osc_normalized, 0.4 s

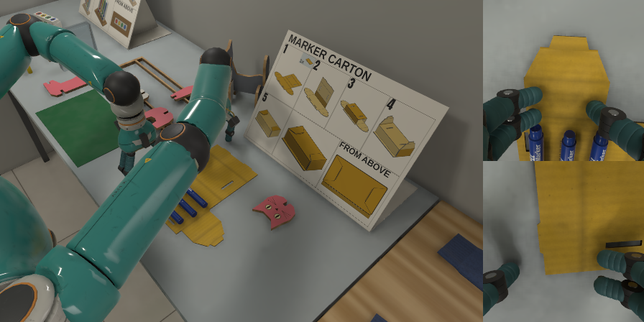R 612 73 19, -9 0 -100, -100 -2 9, 67, tips 0 -49 144, 12 37 139, -12 33 134. L 426 104 20, -2 -12 -99, 100 1 -2, 40, tips 0 29 145, 12 -27 145, -12 -28 147. Base. Camera 158 -535 712, 47 52 -71, 74 -68 -1

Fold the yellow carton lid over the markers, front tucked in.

[0.002, -0.003, -0.016, 0.000, 0.000, 0.000, 0.25, 0.000, 0.079, -0.074, 0.000, 0.000, 0.004, 0.000, 0.010, 0.003, -0.001, -0.002, -0.011, 0.000, 0.000, 0.000, 0.64, 0.000, -0.038, -0.008, 0.000, 0.031, -0.007, 0.000, 0.035, -0.006, 0.000, 0.000, 0.000]
